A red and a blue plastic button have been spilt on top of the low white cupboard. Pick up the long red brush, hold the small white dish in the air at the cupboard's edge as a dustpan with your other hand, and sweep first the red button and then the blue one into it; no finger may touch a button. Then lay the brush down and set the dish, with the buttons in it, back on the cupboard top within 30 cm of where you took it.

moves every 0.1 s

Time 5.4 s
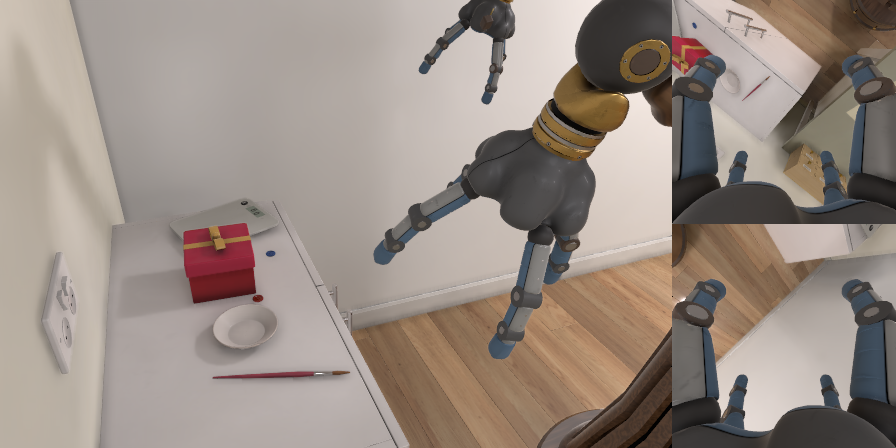C531 R574581561466593511460475588195t500390679i609500679m500609679r391500679e540482475 L541589376471593523595526516195t500610679i610500679m500390679r390500679e657566356

R502499499 L501499499
Ri503500499r497500499
Ri513500494r487500494
Ri523500489r477500489
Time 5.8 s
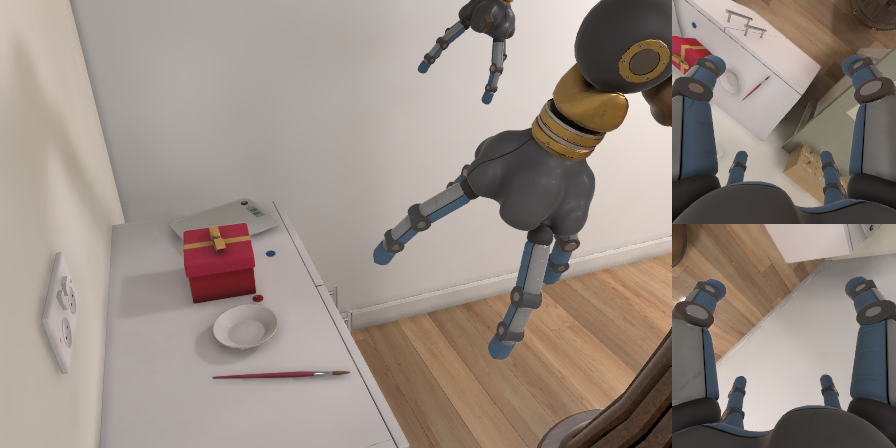C531 R574581561466594511460475588195t500390679i617500676m500609679r383500676e540482475 L541589376471593522595525516195t500610679i610500679m500390679r390500679e656566356

Ri526500486r474500486 L502499500
R501499500i522500486r478500486
Ri515500489r485500489
hold
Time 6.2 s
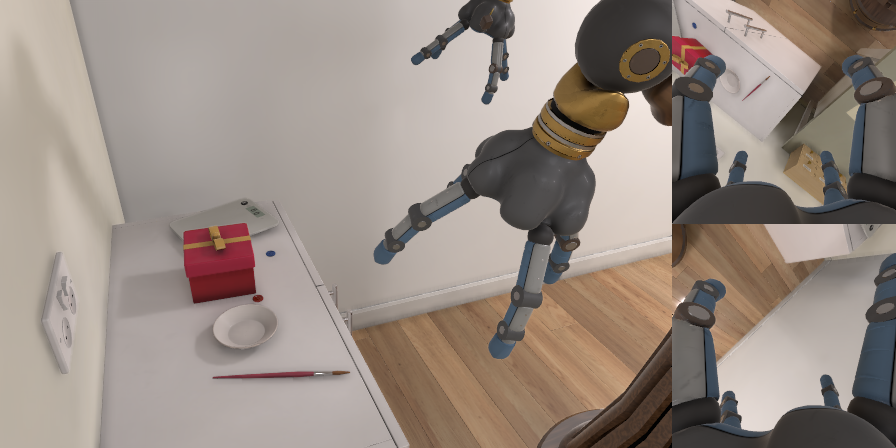C531 R574581561466594511460475588195t500390679i644500660m500609679r356500660e540482475 L541589376471593522595525516195t500610679i610500679m500390679r390500679e657566356

Ri504500496r496500496
Rt500501500 Lt500499500i499500500m500501500r501500500
R499498497501499500500t500506500m500494500 L500499500i498500501m500502501r502500501
R496497495501497501500t500511500m500489500 L499498501501499500500t500490503i484500504m500516504r516500504
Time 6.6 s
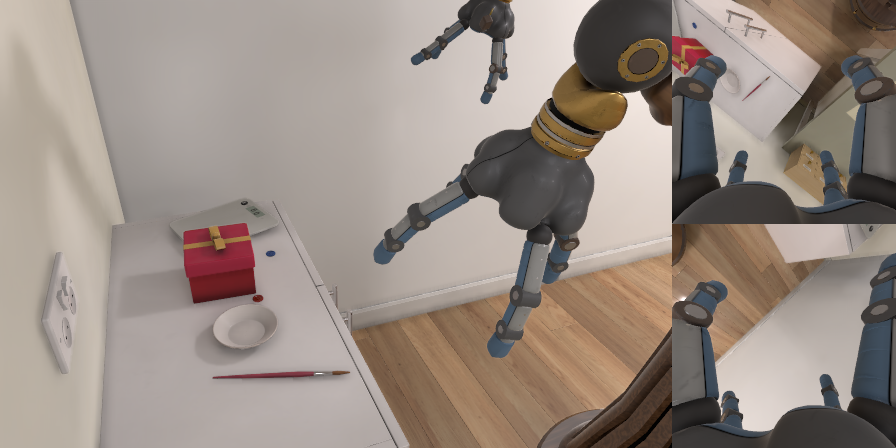C531 R573581561466593511459474588192t500394679i642500662m500606679r358500662e540481474 L540588376471593523595525517195t500609679i608500679m500392679r392500679e656565356

R489495491502494501500t500511500m500489500 L496496502503497500500t500498500i497500500m500503500r503500500
R482492487504491501500t500509500m500489500 L492495504505495500500t500492502i489500503m500511503r511500503
R473489481506488502500t500506500m500489500 L488493506506494499500t500480503i472500504m500528504r528500504
R466487476508484503500t500505500m500489500e503498453 L485492509507493499500t500499500i497500500m500503500r503500500
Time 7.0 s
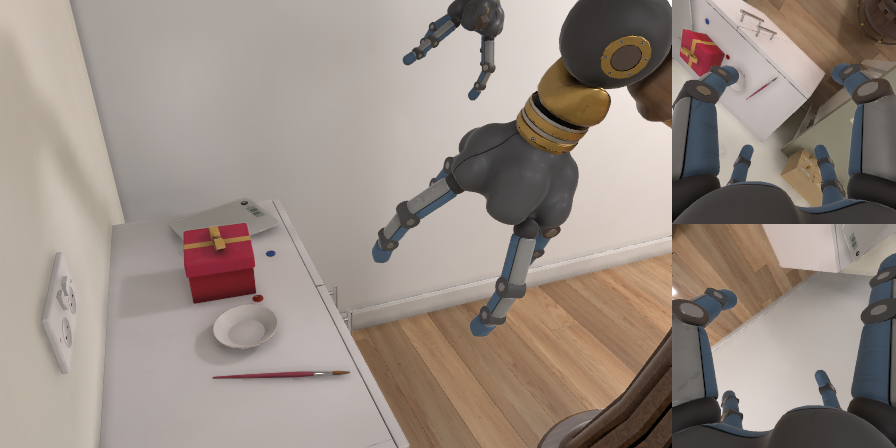C531 R563577554462592512447468578165t500406679i641500662m500591679r359500662e540480464 L536586379471592527594523526159t500592683i586500684m500414684r413500684e653564356

R460484472509481503500t500505500m500489500e506499446 L481490511509490499500t500509497i512500496m500488496r488500496
R455483469510479503500t500507500m500489500e509497443 L478488513511489499500
R453482468511478504500t500508500m500489500e512497445 L474486516512488499500t500506498
R452482468510478504500t500508500m500489500e515500449 L471485518514486499500
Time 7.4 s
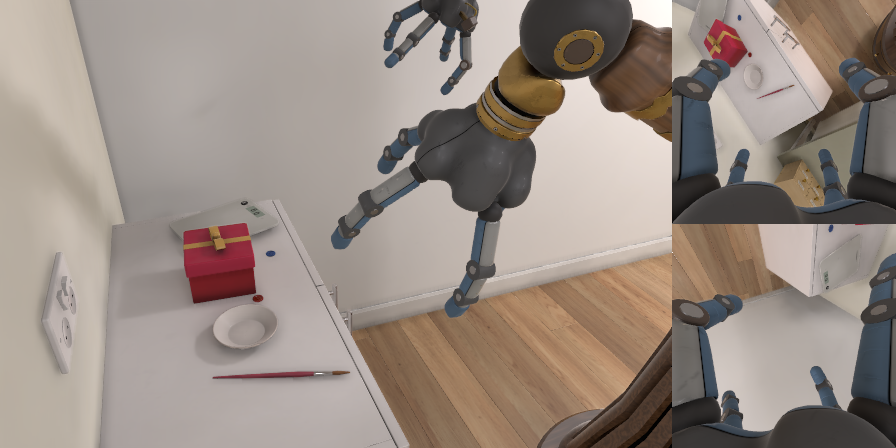C531 R542570541454588513427455551143t500415679i641500662m500578679r359500662e544479440 L524581386467587537588514545191t500606679i604500679m500396679r395500679e645561358

R452482468510478504500t500508500m500489500 L470484519515485499500
R452482468510477504500t500508500m500489500 L469484519514485499500
R452482468511477504500t500508500m500488500 L469484519514484499500
R452482468511478504500t500508500m500488500e518504467 L469484519515484500500
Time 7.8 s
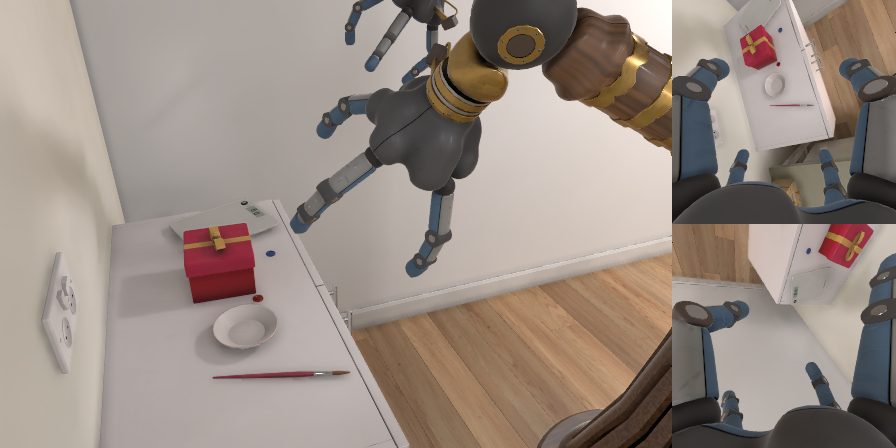C531 R520562527446584509417446515120t500425679i641500662m500564679r359500662e551479421 L509574395460579546574499567191t500606679i605500679m500395679r395500679e636557360

R452481468510478504500t500508500m500488500e517507471 L469484519515484500500
R453481468510478504500t500510500m500487500e516509477 L469484519515485499500
R452482468510478504500t500512500m500487500 L469483519515485499500
R452482468510478504500t500512500m500487495 L469484520515484500500
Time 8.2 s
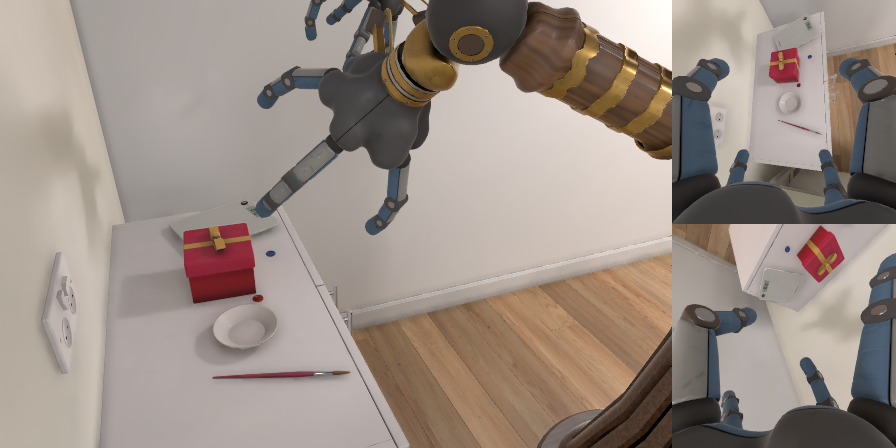C531 R497555512441581503421443478092t500438679i641500662m500549679r359500662e558482411 L494567404450569553557480580191t500606679i605500679m500395679r395500679e630553364

R453482468510477504500t500513499m500487489 L469485520514484500500
R452481468510477504500t500513500m500489488e507510494 L469484520514484499500
R452481469510478504500t500513497m500488489 L470484519515484499500
R452481469510478504500t500512492m500489493 L470484519514484500500
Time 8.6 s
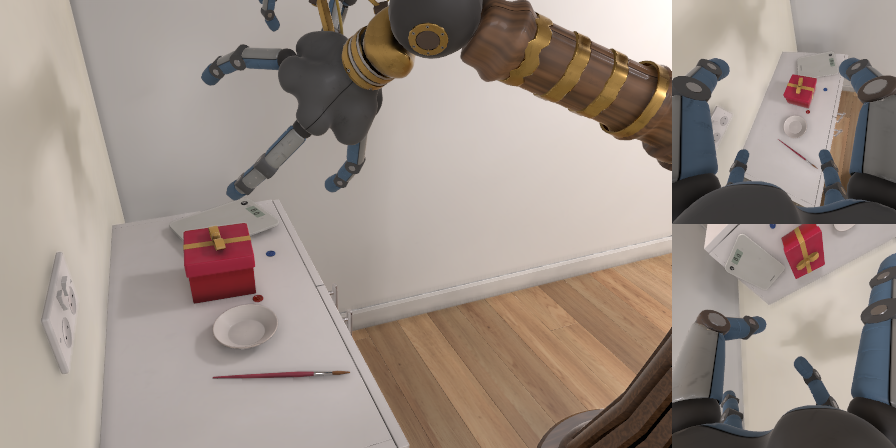C531 R475547498438578494437446444060t500454677i641500662m500533665r359500662e561485407 L480560413439559553536460584191t500606679i605500679m500395679r395500679e624548370

R452481468510478505500t500511488m500489496 L472485518513485500500
R452481468510478505500t500512487e497507507 L474485517512487500500
R455482470510479504500t500512492m500494500 L478488514511488500500
R458483473509480504500t500509496m500495500 L482489512509490500500
